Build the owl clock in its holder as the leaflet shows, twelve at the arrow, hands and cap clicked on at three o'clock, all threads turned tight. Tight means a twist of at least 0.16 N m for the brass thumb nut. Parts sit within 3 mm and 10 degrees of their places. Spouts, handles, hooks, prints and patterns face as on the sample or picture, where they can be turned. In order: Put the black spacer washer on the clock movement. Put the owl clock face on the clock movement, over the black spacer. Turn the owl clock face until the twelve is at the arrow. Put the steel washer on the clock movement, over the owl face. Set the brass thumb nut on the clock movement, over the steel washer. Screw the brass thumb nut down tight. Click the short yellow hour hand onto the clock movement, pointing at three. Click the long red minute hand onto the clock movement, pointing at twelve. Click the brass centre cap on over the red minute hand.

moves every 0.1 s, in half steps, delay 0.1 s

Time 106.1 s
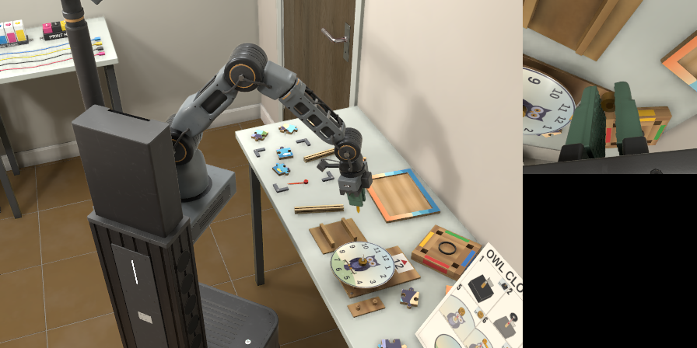C537 R557780586516599497540496592013e484678600

R505516389498472517500
R505516398500474513500
R503516408502476512500
R503514424501480511500
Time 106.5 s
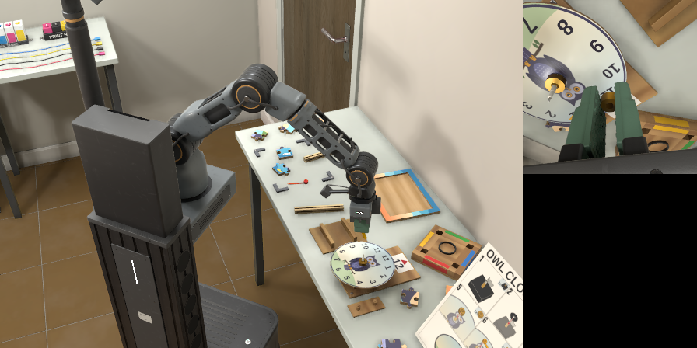C537 R558783563504600499521500598013e490686589

R502510440502484508500
R502506465502490504500
R500502487500496500500
hold
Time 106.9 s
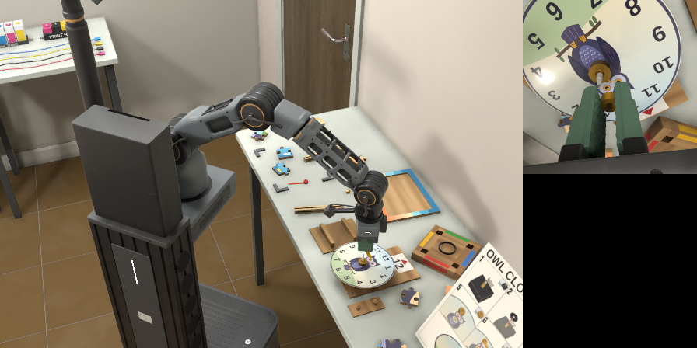C537 R558785550499600501509499600013e492694581

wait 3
R501500502
hold
R501500502
hold
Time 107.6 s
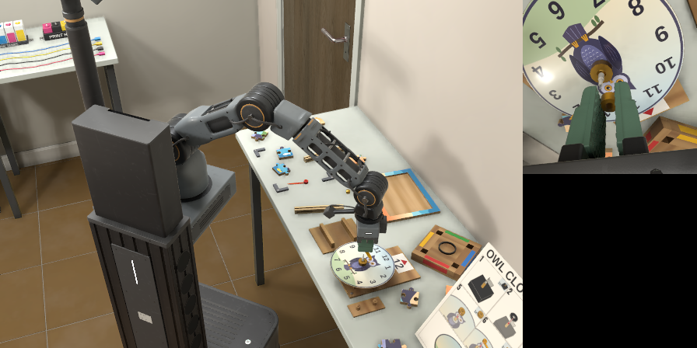C537 R559785550499600501508500600013e492694582

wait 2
R496508493
R494518485
R495530487
R497534495
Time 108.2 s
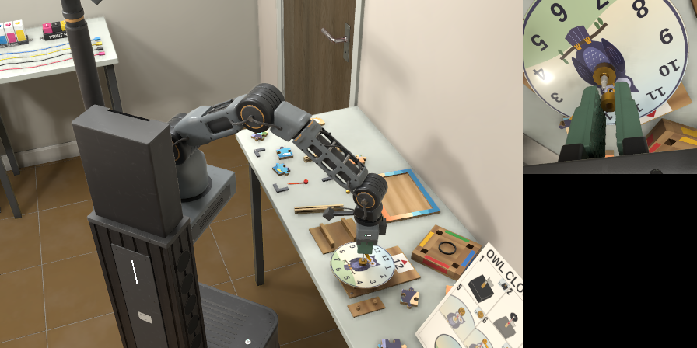C537 R558787548499600501508500600013e493694581

R498530501
R500520500
R500516500
R500514500
